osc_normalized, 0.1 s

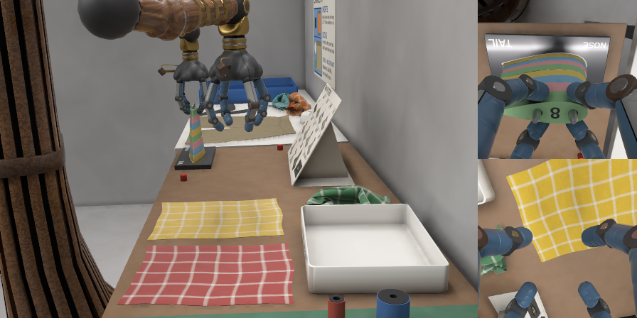R 420 -331 259, 0 0 -100, -17 99 0, 85, tips 0 -52 179, 51 0 179, 0 52 179, -52 0 179. L 462 336 190, 0 0 -100, -45 89 0, 38, tips 0 29 178, 28 1 178, -1 -29 178, -30 -2 179. Base. Camera 3 -1629 522, 29 92 -26, 95 -31 -4

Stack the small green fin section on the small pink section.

[0.000, 0.000, 0.000, 0.000, 0.000, 0.000, 0.13, 0.000, 0.000, 0.000, 0.000, 0.000, 0.000, 0.000, 0.000, 0.000, 0.000, 0.000, 0.000, 0.000, 0.000, 0.000, 0.000, 0.000, 0.000, 0.57, 0.000, 0.017, 0.003, 0.016, 0.002, 0.001, -0.001, -0.015, 0.002, -0.016, -0.002, 0.003, 0.000, 0.000, 0.000]
